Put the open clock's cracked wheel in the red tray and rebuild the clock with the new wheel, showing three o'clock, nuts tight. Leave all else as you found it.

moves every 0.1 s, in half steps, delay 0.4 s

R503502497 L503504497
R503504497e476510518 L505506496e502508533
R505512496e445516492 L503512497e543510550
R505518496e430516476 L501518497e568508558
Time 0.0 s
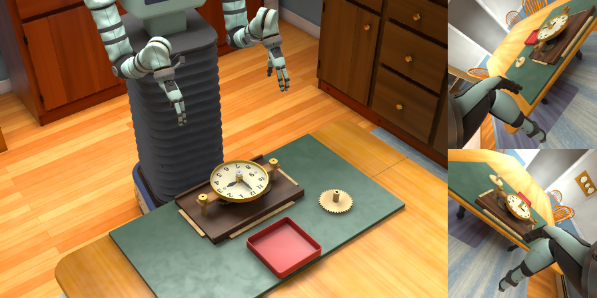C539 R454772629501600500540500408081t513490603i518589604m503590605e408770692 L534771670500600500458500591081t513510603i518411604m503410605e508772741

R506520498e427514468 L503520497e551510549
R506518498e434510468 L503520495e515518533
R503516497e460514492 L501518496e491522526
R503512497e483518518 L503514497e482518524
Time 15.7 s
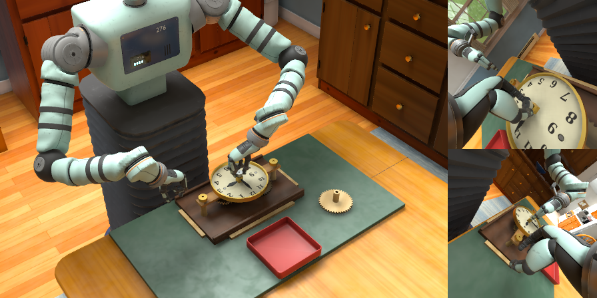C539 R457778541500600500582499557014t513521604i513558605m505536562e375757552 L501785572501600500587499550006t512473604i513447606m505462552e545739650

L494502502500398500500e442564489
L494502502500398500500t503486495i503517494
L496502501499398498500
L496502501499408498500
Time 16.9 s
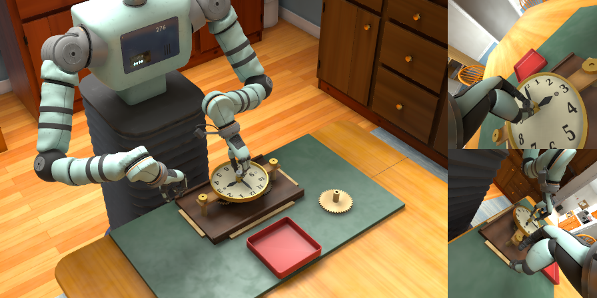C539 R457778542500600500582500557014t513521604i513558605m505536562e375757552 L501785573500600501432500573006t513474604i513448605m505462552e518766653

L498502501498534501500t500501500i499499500
L498502501498552501500t500502500i500499500
L499502503500574500500t500502500i500499500
L501502502501594502500t500503500i500498500
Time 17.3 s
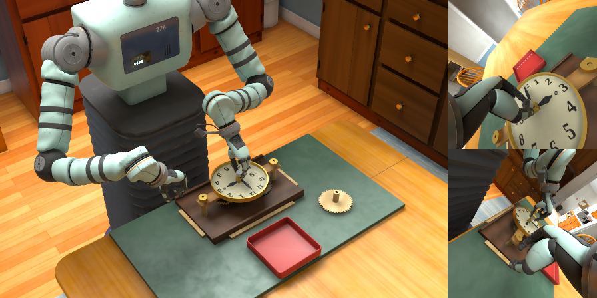C539 R457778542500600500582500557014t513521604i513558605m505536562e375757552 L501785573500600501435500576007t513474604i513447606m505462552e519766653

L501502502501604502500t500505500i501496499m500501504
L501500502501604502500m500501505
L501500502501604502500i500498500m500500506
L502500499501606502500m500500505e530442470
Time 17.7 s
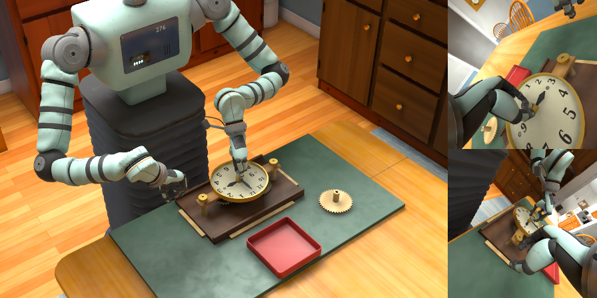C539 R457778541500600500582499557014t513521604i513558605m505536562e375757552 L501785572501600500477500597010t513476604i512444606m505462552e532757657

L502500499501604502500m500500505
L500500500501604502500m500501503
L498500501501606502500t499500500m500500502
L498500501501606502500
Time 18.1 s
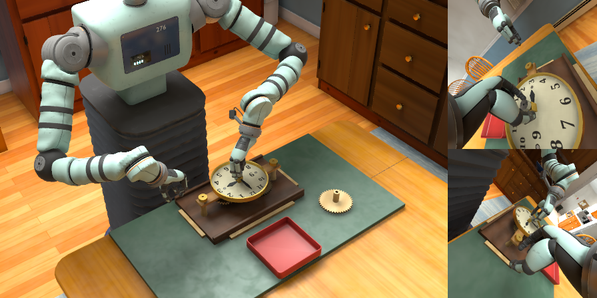C539 R457778542500600500582500557014t513521604i513558605m505536562e375757552 L501785573501600501554499584016t513480604i513440605m505463558e546742657

L498500501501606502500
L496500501500606500500
L496500501500604500500
L499500503501604497500
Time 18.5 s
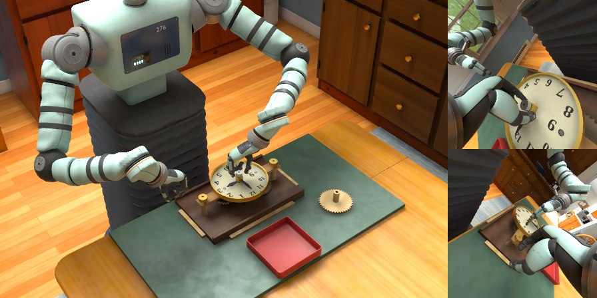C539 R457778542500600500582500557014t513521604i513558605m505536562e375757552 L501785573501600500598499520016t513481604i513440606m506464562e546735646

L501500502501606497500
L499502503499606498500
L499502503499604498500
L500500500499606498500e467462456
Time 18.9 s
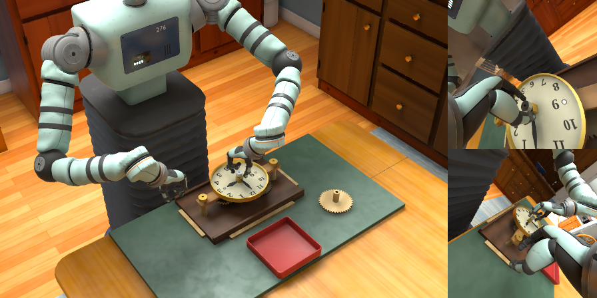C539 R457778541500600500582500557014t513521604i513558605m505536562e375757552 L501785572499600499582500443016t512481604i513440606m506464562e538731628

L500502500499606498500e477452461
L499502503499604498500e487454473
L499502504499604498500e495462483
L501500504499604498500e505474494
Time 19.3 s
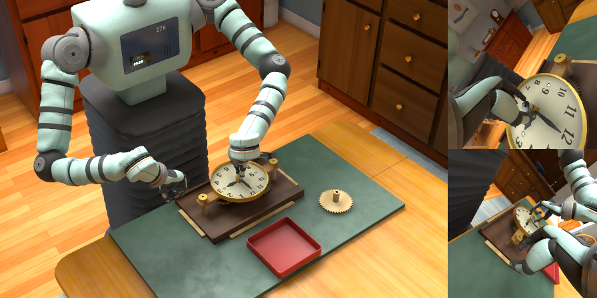C539 R457778541500600500582500557014t513521604i513558605m505536562e375757552 L501785572499600499516500401016t512481604i513440606m506464562e528727616

L501502504500604500500
L501502502500604500500
L501502502500602500500
L501502502500594500500
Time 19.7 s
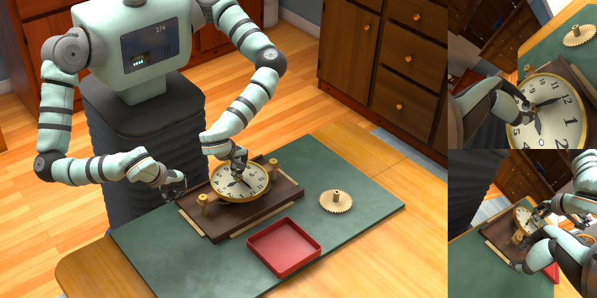C539 R457778541500600500582499557014t513521604i513558605m505536562e375757552 L501785572500600500439500421016t512481604i513440606m506464562e525719610

L501502502499558498500
hold
hold
hold
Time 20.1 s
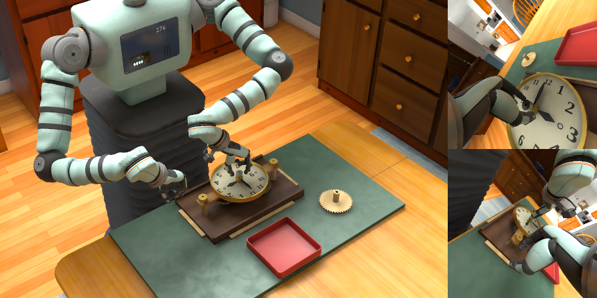C539 R457778541500600500582499557014t513521604i513558605m505536562e375757552 L501785572499600501401499488016t512481604i513440606m506464562e530725616

L501502502
Lt500497500i500504500
Lt500495500i500506500
Lt500495500i500506500
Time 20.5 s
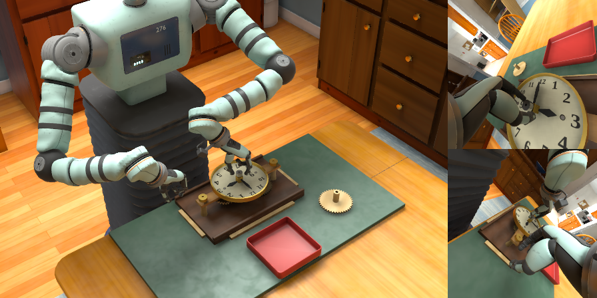C539 R457778541500600500582500557014t513521604i513558605m505536562e375757552 L501785572500600500400500505016t512481604i513440606m506464562e532730621

Lt500495500i500505500
Lt500496500
Lt501496499i501507498
Lt501490497i502512496m500500498
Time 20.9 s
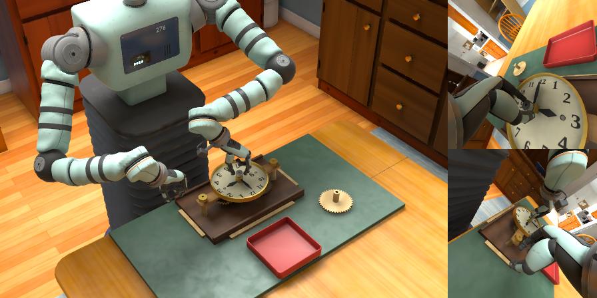C539 R457778542500600500582500557014t513521604i513558605m505536562e375757552 L501785572500600500400500505011t512477604i513444606m506464562e532730621

Lt502486495i503516494m500500497
L499502503500494500500t502485495
L499502503501458502500t502484495i503517494m500500497
L498502501499418503500
L500502500500400500500m500500497
L500500500500398500500t502484495
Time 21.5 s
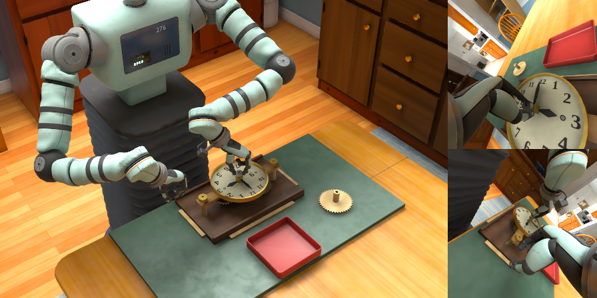C539 R457778541500600500582500557014t513521604i513558605m505536562e375757552 L501785573500600500400500504006t513475604i513448605m506463560e532730621

L500500500500398500500
L501500502500398500500t504484495m500500498
L501500502500398500500
L503502501500398500500
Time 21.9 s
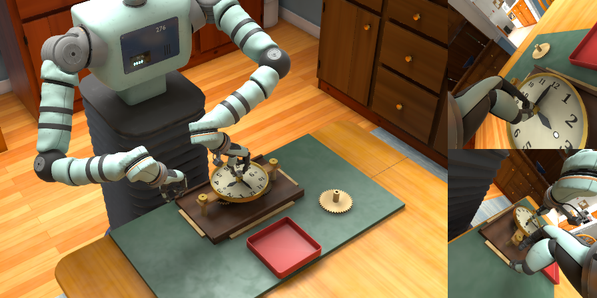C539 R457778541500600500582500557014t513521604i513558605m505536562e375757552 L501785572500600500416500446006t511475604i514449605m506463557e528720612

L503502501498398501500m500499498
L503502501498398501500
L503502503499396503500
L503502503499396503500
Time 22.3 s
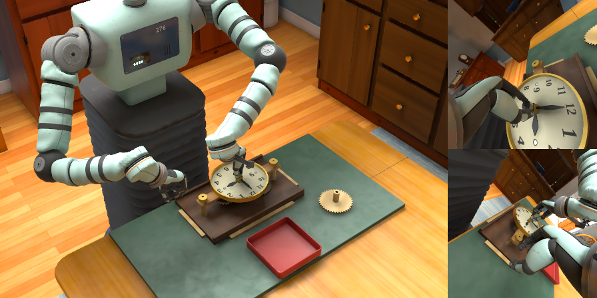C539 R457778541500600500582499557014t513521604i513558605m505536562e375757552 L501785572501600500479500402006t511475604i514449606m506463555e524714608

L503502503500398500500
L503500503500398500500t505484495i501516494
L503502503498398501500e559492568
L503502503498398501500
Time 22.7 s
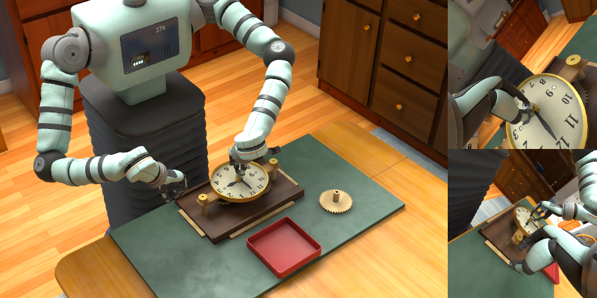C539 R457778541500600500582499557014t513521604i513558605m505536562e375757552 L501785572500600500555500416007t511475604i514448606m506462553e531715613

L504500505498398501500
L504502505498398501500e541468563
L504502505498402501500
L504502505497408499500t504486496i503515495e515428516
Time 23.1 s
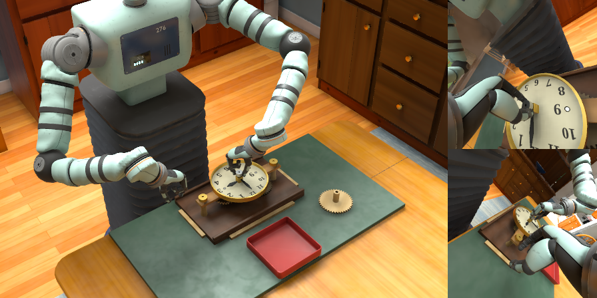C539 R457778541500600500582499557014t513521604i513558605m505536562e375757552 L501785572501600501598499479007t512475604i513448605m506462553e543715626

L502502506498422501500t503488496
L498502507499438503500e504468505
L494502508499448503500t501489497i502515495e516536539
L496502508498446501500e515568550
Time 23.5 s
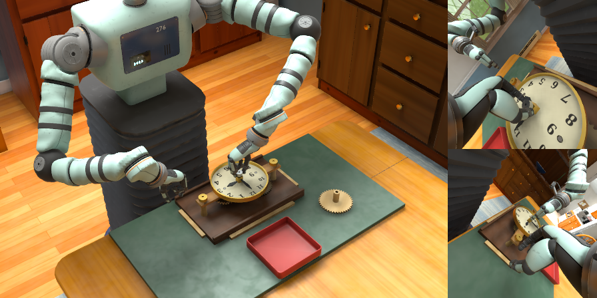C539 R457778541500600500582499557014t513521604i513558605m505536562e375757552 L501785572502600501585498553006t514473604i513447606m506462553e551709638

L498502507499428498500
L499502504499408498500
L499502503497398499500t503491497i502514495
L499500503497396497500
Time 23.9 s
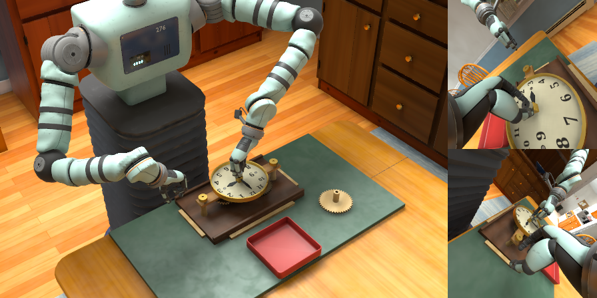C539 R457778541500600500582499557014t513521604i513558605m505536562e375757552 L501785572500600501551499586007t513474604i513447606m506462553e553704641

L499500503497396497500t502492497i501513496e461556456
L499500503497402499500t502488496i502516494
L499500503499438496500t501486495i503518494
L497500503499478496500t501485495
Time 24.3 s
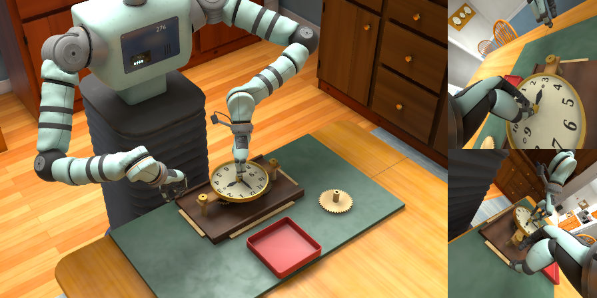C539 R457778542500600500582500557014t513521604i513558605m505536562e375757552 L501785572499600502483498599006t514473604i513447606m506462553e551721645

L499500503
hold
Lt501488496i502514495
L498500501500506500500t500495499i500506499
